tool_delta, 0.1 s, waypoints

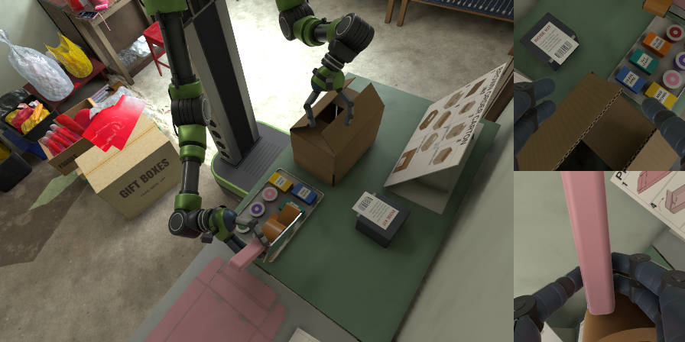R -114 752 257, 83 10 -55, -42 76 -50, 15, tips 0 -17 145, 12 16 145, -12 16 146. L 94 717 607, 0 82 -58, -99 8 12, 80, tips 0 49 145, 12 -48 146, -12 -48 147. Base. Camera 1007, -14 84 53, 99 16 0

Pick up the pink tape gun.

R501499500499500499485t500529485i500476488m500472486 L500501500500500499501t500500501i500499501m500500500 B503562474
